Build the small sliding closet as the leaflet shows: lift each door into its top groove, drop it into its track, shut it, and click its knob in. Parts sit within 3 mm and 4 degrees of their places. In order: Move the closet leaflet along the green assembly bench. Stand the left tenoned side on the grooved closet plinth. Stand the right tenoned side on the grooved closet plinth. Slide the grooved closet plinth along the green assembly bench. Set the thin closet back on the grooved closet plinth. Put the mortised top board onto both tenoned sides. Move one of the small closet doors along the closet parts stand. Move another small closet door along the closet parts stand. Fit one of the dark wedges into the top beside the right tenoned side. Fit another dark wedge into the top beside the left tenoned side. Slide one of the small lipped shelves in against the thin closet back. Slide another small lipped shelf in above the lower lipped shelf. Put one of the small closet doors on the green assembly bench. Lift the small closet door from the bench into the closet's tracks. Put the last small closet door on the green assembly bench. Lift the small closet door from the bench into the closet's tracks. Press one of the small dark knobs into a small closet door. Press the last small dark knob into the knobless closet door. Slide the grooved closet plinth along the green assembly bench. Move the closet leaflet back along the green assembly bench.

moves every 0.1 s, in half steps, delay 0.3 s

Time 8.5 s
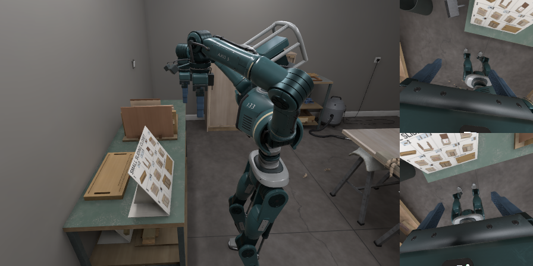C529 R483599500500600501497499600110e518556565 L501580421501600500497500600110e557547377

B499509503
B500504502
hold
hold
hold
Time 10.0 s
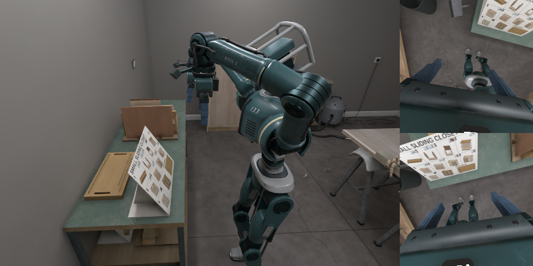C529 R487600509479598499494500600110e530560576 L503580409501600500495500600110e560547366

R520504605500500529500e579598569
R518504604500500527500e580608557
R518502604498502526500
R518502602498502528500
R519502597500500527500
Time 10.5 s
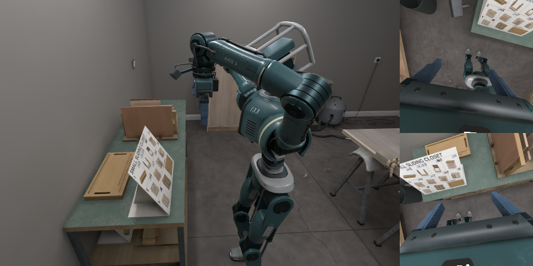C529 R492601537453588497494500600110e551582599 L503580409501600500495500600110e560547366

R517502588501500523500e568594499
R511502560500502516500
R506500528
hold
R498500502500500500500
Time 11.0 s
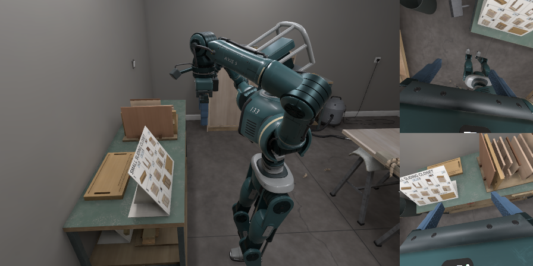C529 R497601563432573496494500600110e572613605 L503580409501600500495500600110e560547366

hold
hold
hold
hold
B502498495
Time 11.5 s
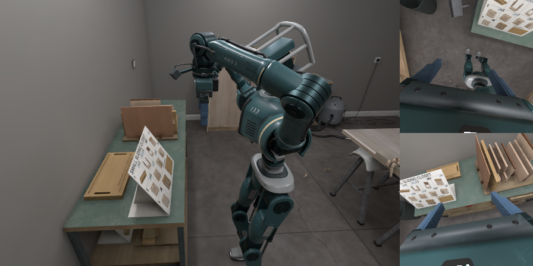C529 R498602567429571496495500600110e575617605 L503580409501600500495500600110e560547366

B506492482
B512484464
B517477449
B519473442
B519474443
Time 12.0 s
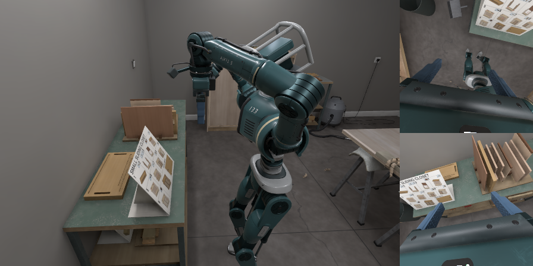C529 R501601574429571501500499600110e579617609 L497580416500600500500500600110e552547370

B517477450
B512484463
B506492482
B504496489
B508494480
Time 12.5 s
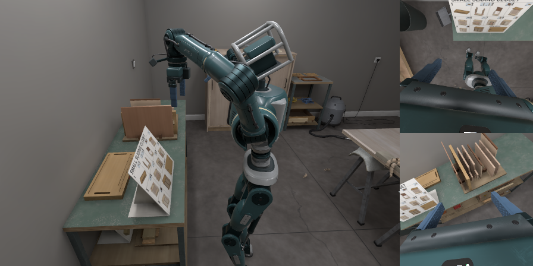C529 R513602604431571514520500598110e597617620 L478580449501600499520501598110e523547392

B516488462
B523482447
B526480441
B525480442
B521483451
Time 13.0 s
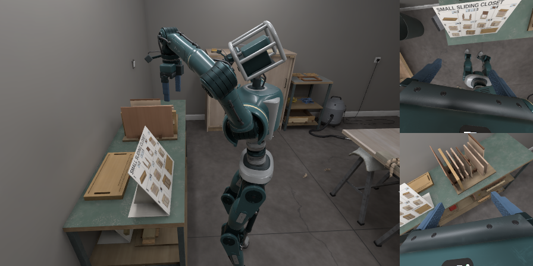C529 R520601613432571521529500596110e603617622 L471580462500600500528500596110e513547400

B515488465
R501498498 B507495484
hold
hold
hold
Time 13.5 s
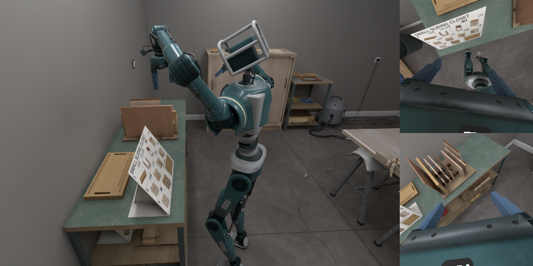C529 R534602633437571532545500589110e619617627 L459580494500600499545501589110e488547426

hold
hold
hold
hold
L484528482513510500460
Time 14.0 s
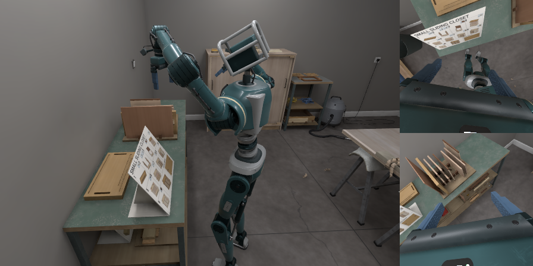C529 R534602633437571532545500589110e619617627 L460580493500600499545501589110e487547427

L466558466523518499460
L460568458527522500460
L462566459527522500460
L463566461527522500464
L463564463527522500500
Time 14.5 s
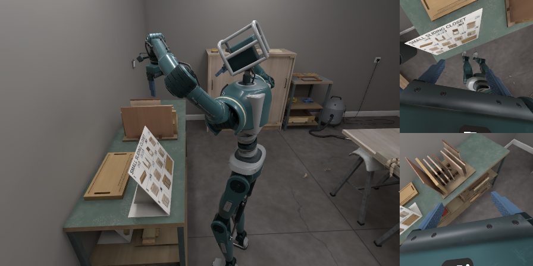C529 R534601633437571532545500589110e619617627 L455588488501599510553491584091e485554419

L465564461527522500500
L464564459525520500500
L464562459525520500500
L465562461528522502500
L464564459528522502500
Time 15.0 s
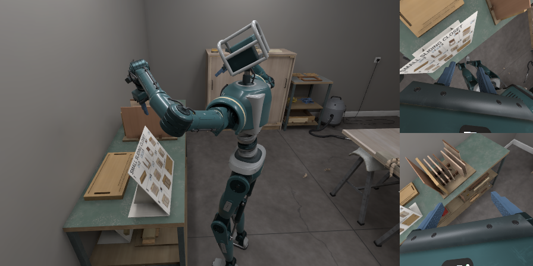C529 R534601632437571532545500589110e619617627 L445607477506593536569470566050e483579401

L464564459525522500500
L464564459525522500500
L464562459525520500500
L464562459527520500500
L464562459528522502500
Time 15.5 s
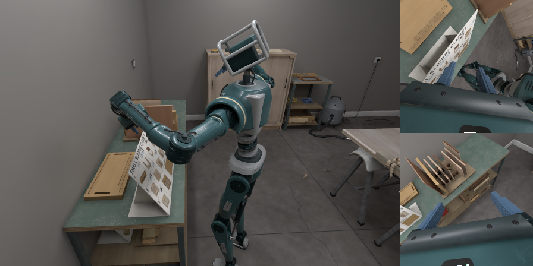C529 R534601632437571532545500589110e619617627 L435624466516581557580456540050e486600394

L467560460526522502500
L470554463521518502500
L480534477513512502500
L491514490
L497504499503502501500
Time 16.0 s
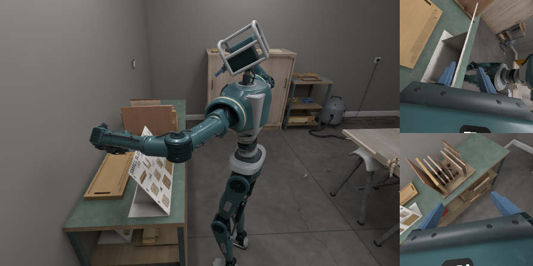C529 R534601632437571532545500589110e619617627 L426641454529564571585449511050e483600395

hold
L500500500
hold
hold
E502500
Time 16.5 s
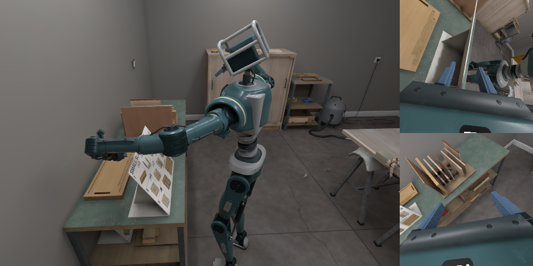C529 R534601633437571532545500589110e619617627 L424645452532561573586449505050e479597399

E518501
E548503
E580504
E604505
E611506
E598506
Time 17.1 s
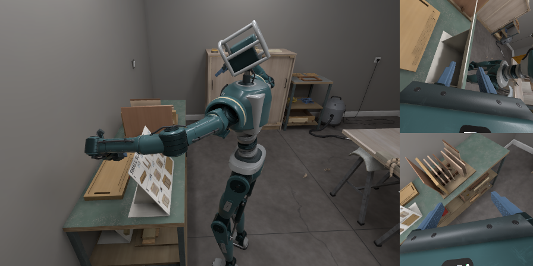C529 R534601633437571532545500589110e619617627 L424645452531561573586449505050e479597399

E569504
hold
hold
hold
hold
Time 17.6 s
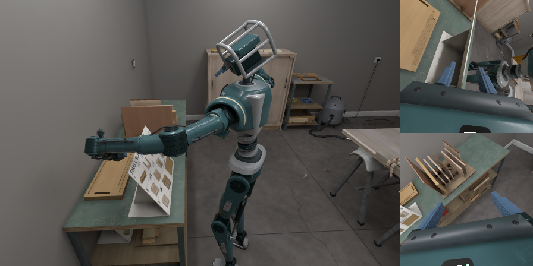C529 R534601632437571532545500589110e619617627 L424645452531561573586449505050e479597399

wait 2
L502502501
L506512513
L512524526500502500500
L517532536
L519536541
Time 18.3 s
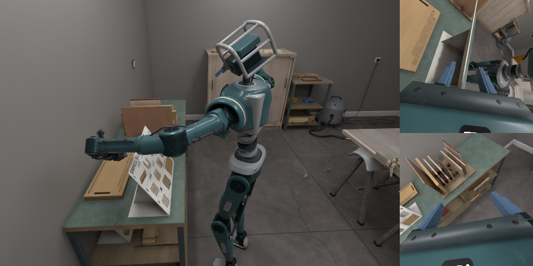C529 R534601632437571532545500589110e619617627 L425646453531561573586449505050e480597398

L520538544
L518538543
L514528533
L511518523
L507510511
